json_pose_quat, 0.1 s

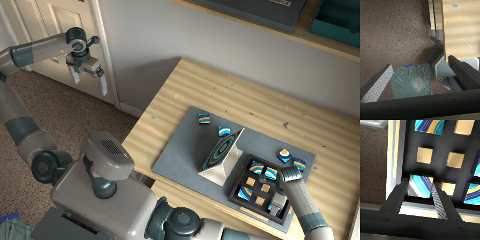R 451 -471 42, 0 0 -100, 100 0 0, 54. L 481 394 301, 0 0 -100, 0 -100 0, 128. Base. Camera -303 -448 1578, 51 28 -82, 46 -89 -1
{"right": {"position": [0.451, -0.471, 0.042], "rotation": [0.001, -0.706, -0.708, 0.000], "gripper": 0.054}, "left": {"position": [0.481, 0.394, 0.301], "rotation": [0.000, 1.000, 0.001, -0.001], "gripper": 0.128}, "base": [0.000, 0.000, 0.000]}

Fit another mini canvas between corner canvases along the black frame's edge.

{"right": {"position": [0.450, -0.471, 0.056], "rotation": [0.000, -0.706, -0.708, 0.000]}, "left": {"rotation": [0.000, 1.000, 0.001, 0.000]}}
